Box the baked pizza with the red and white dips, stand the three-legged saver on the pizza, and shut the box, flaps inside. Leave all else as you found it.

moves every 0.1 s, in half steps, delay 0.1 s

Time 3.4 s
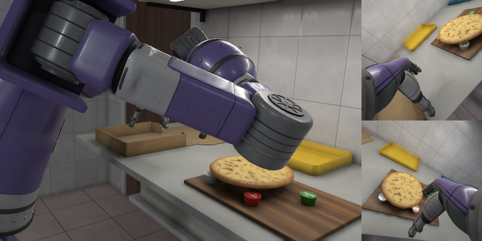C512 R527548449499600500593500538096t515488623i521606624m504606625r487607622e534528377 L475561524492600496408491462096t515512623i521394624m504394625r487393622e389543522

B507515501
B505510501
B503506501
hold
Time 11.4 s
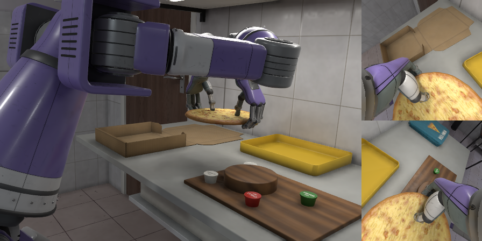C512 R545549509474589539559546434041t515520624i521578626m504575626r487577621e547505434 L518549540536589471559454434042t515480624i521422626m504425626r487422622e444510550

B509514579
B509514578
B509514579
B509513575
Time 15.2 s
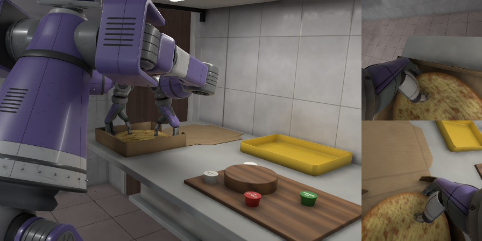C512 R483587582456589514588546486049t515516625i521581627m504579626r487582622e518521513 L443587588547588499588454486049t515484625i521420627m504420626r487418623e377525552

R498496499t500476497i500524496m500524498r500521499 L501496498t500524498i500475497m500479500
R502502499i500520496m500521498r500517498 L498502501i500479495m500478498r500486498
R504504501i500513496m500517498r500514497 L498506501498500499500t500505499i500485495m500480497r500486497
R506506500499500502500m500516498r500512496 L496506501i500490496m500480496r500487497
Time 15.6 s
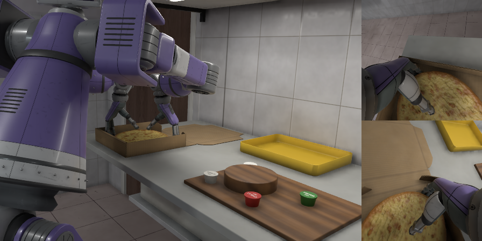C512 R482585582455588515587547486096t515489623i521608623m504600626r488602623e517521514 L444585588548588500587453485096t515511623i521395624m504402626r487398623e377525552

R506506500i500498501m500516497r500510496 L495506503499500498500m500481496r500489497
R504504499i500495502m500515497 L495506503i500503501m500483496
R504504501501500502500m500515497r500503499 L496504501i500506503m500484497
R504502501501500504500r500496502 L496504501501500498500
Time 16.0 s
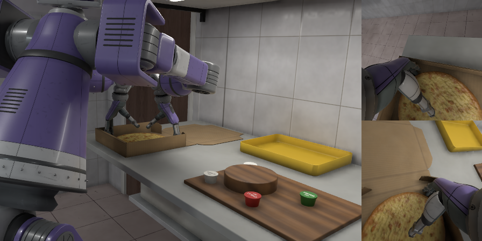C512 R482584582454588514587548486096t515488623i521607623m504606625r487613619e518521513 L444584588548588499587452486096t515512623i521390622m504394624r488388620e376524552

R504502499m501512498r500494502 L498502501r500503501
R502502499r500495502 Li500502501r500506502
R502502501r500497501 L498502501499500496500m500491498r500506502
R502496501499500502500m500507498 L496498501
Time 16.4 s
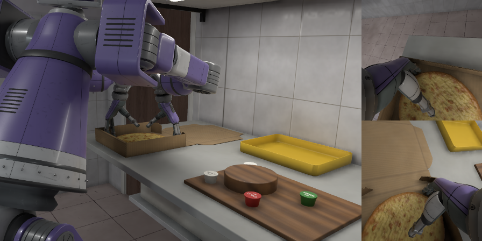C512 R482583582453587515586549486096t515487623i521606624m504611625r488608621e519521513 L444583588549587499586451486096t515512623i521394624m504389624r487391621e376524552

R500478500m500505499 L496478501m501495499
R500456500501500502500m500499500 L498456501m500498500
R501438498m500492502e512468501 L498440501m500507502
R502436499500498500500m500491502e512464501 L498436501502502501500m500510502
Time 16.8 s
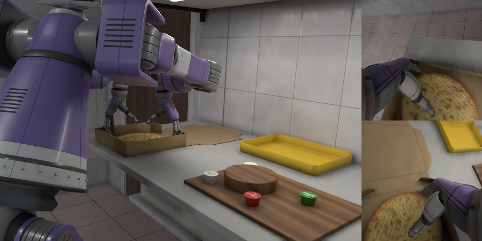C512 R482577582452586515586550487096t515488623i521606624m504615624r488607622e520517513 L444577588550586499585450486096t515512623i521394624m504384623r487393622e374521553

R505444495501488496500 L495444505503512503500
R509454490503478495500 L490454508505524503500
R514470487506474493500 L487470511507532504500m500502500
R514486485506472493500 L487484511509534505500m500501500
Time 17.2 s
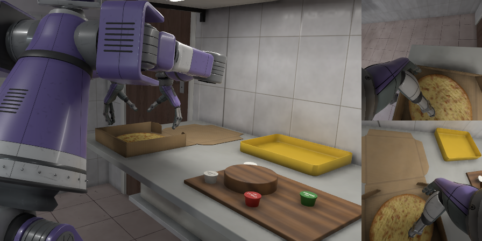C512 R484565580453588512588547497096t515487623i521606624m504607625r488607622e524511511 L442565589548587496584452474096t515512623i521394624m504393625r487393622e372516555

R515492483505470491500 L487492511509534506500
R512492485505472491500 L487494511509530505500
R508496492503482495500 L490496506505520503500
hold
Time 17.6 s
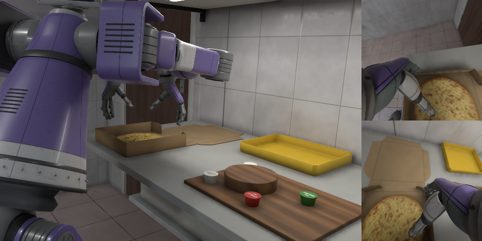C512 R487563577457590506589542517096t515487623i521606624m504607625r488607622e528510508 L439563591543590490577458452096t515512623i521394624m504394625r487393622e368514554

L499500502500500500500
hold
L500502500
hold
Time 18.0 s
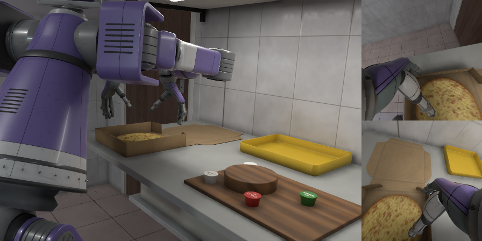C512 R487563577457590506589541518096t515487623i521606624m504607625r488607622e528510508 L439563591543590490576458451096t515512623i521394624m504394625r487393622e368514554

R504498493501490498500 L495498503504512501500
R509494488503476495500 L489494510507526504500
R514490485506470491500 L487492511509534505500e480482499
R515492483506470491500 L487490509509534505500
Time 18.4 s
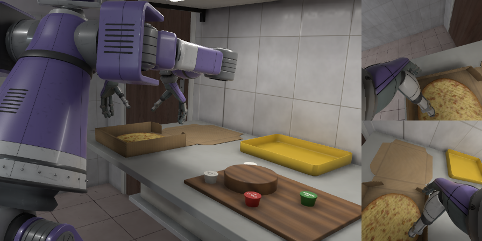C512 R489562574460592502587537532096t515487623i521606624m504607625r488607622e531509505 L437562593539591487568462437096t515512623i521394624m504394625r487393622e365512554

R515492483506470491500 L485490510511534505500
R512492485506470491500 L485494510511534507500
R512490485506470491500e521486477 L485492510509534506500
R514492485504470493500 L487492511509534505500
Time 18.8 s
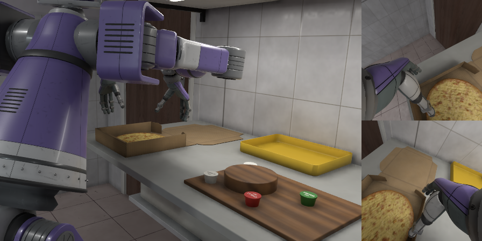C512 R492560571466594498579529553096t515487623i521606624m504607625r488607622e536507499 L433561595531594485551470419096t515512623i521394624m504394625r487393622e361510553

R514492485504470493500 L487492509509534505500
R512492485506470491500 L485492510509532505500
R513492483506470491500 L485492510509534505500
R515492483506470491500 L485492510509534505500
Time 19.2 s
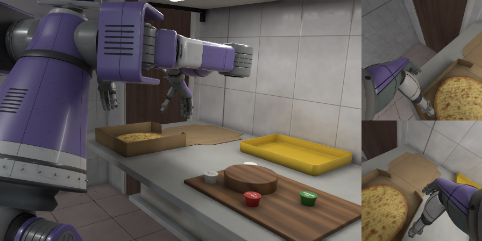C512 R495559567473596495567522571096t515487623i521606624m504607625r488607622e540506493 L430559597524596485529478407096t515512623i521394624m504394625r487393622e355509552

R515492483506470493500 L487492509509532505500
R513492483504470493500 L487492509509532506500e477488492
R512492485505470491500 L487492509509534506500e477486492
R512492485506470491500 L485492510509534505500
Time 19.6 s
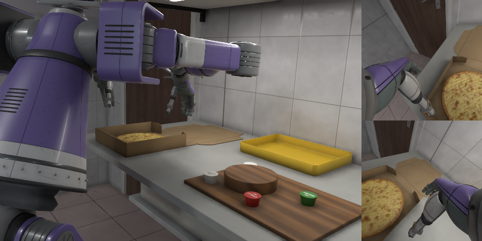C512 R498557563481598494549515586096t515487623i521606624m504607625r488607622e544505487 L427557599516598486505485401096t515512623i521394624m504394625r487393622e351507550

R513494483506470491500 L485492508509534505500
R513492483506470493500 L485492508509534505500
R515492483506470493500 L485492510509534505500
R513494483505470491500 L485492510509532505500
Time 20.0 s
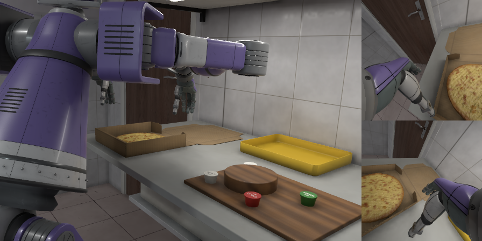C512 R502555560488599495529508595096t515487623i521606624m504607625r488607622e547504479 L423555601509599490479492402096t515512623i521394624m504394625r487393622e346506548

R513494483505470491500 L485492510511534505500
R513492483506470493500 L485492508509534505500
R515492483506470493500 L485494508509534506500
R513492483506472491500e509488467 L486492507509532506500
